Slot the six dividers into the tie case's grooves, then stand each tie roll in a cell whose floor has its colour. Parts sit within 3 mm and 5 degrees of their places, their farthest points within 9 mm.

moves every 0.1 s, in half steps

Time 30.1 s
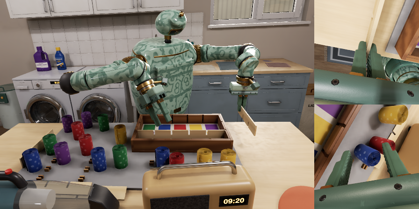C521 R504588426540584463560446442051e414553469 L593603478498600500400498507004e623548552

R422506451514532514500 L503568506499500499500
R423504453514532514500 L501562504
R423504453516532513500 L500550506
R425504454517532511500 L500536506
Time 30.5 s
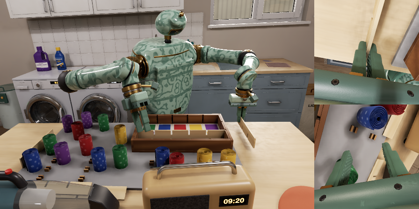C521 R486589414523591466549459423051e412552471 L593616479499600500400499507004e623556551

R425504457517532511500 L500520506
R425504457518532510500 L500508503
R426502456517532508500
R426502456517532508500
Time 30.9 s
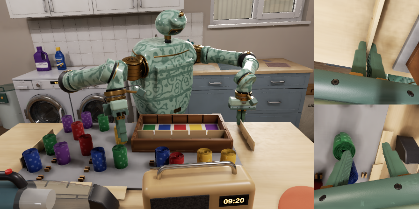C521 R469590404510596475531474409051e413553470 L593619478499600500400499507004e623558551

R426504456518532507500
R427504457518532504500
R426502456520532503500e548504457
R430510457518530501500
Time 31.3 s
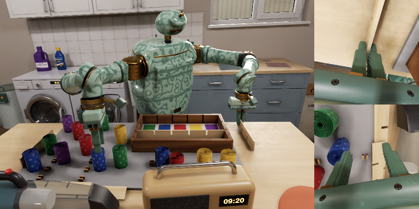C521 R452591393502599490508489401051e418553466 L593619478499600500400499507004e623558551

R439520463516528501500
R456540476513520501500
R477560489506510503500
R493570499501504504500
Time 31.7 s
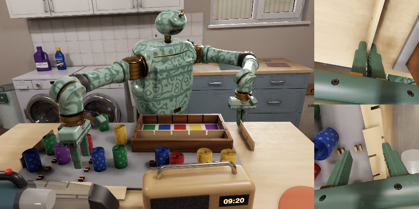C521 R442599386501600499494499400051e423554461 L593619478499600500400499507004e623558551

R501570504
R504564507
R506554508499498499500
R509536508
